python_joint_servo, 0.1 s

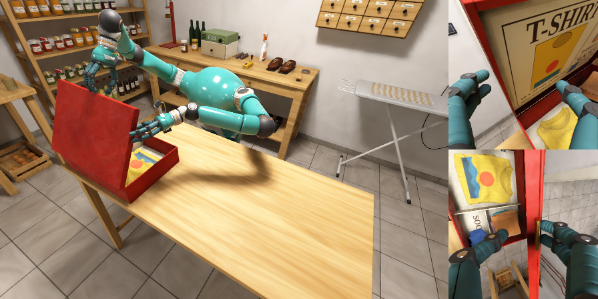R joints 152 43 -71 48 86 -104 37, 655 -113 372, 45 -2 -89, 89 1 45, 44, tips 0 -30 146, 12 31 147, -12 31 147. L joints 111 70 -61 109 -150 42 -41, 699 73 272, 88 -46 -11, -47 -82 -32, 96, tips 0 57 145, 12 -56 147, -12 -56 147. Torso joints 331. Base. Camera 1081 647 714, -69 -36 -63, -50 86 5
right.servo_j([2.660, 0.752, -1.242, 0.836, 1.499, -1.822, 0.645])
right.gripper.move(0.044)
right.move_thumb(0.000, -0.030, 0.146)
right.move_index(0.012, 0.031, 0.147)
right.move_middle(-0.012, 0.031, 0.147)
left.servo_j([1.944, 1.219, -1.059, 1.903, -2.611, 0.726, -0.718])
left.gripper.move(0.096)
left.move_thumb(0.000, 0.057, 0.145)
left.move_index(0.012, -0.056, 0.147)
left.move_middle(-0.012, -0.056, 0.147)
torso.move(0.331)
base.move(0.000, 0.000, 0.000)

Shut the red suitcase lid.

right.servo_j([2.662, 0.783, -1.270, 0.895, 1.542, -1.813, 0.682])
right.gripper.move(0.038)
right.move_thumb(0.000, -0.028, 0.145)
right.move_index(0.012, 0.030, 0.146)
right.move_middle(-0.012, 0.030, 0.146)
left.servo_j([1.928, 1.269, -1.050, 1.936, -2.596, 0.708, -0.718])
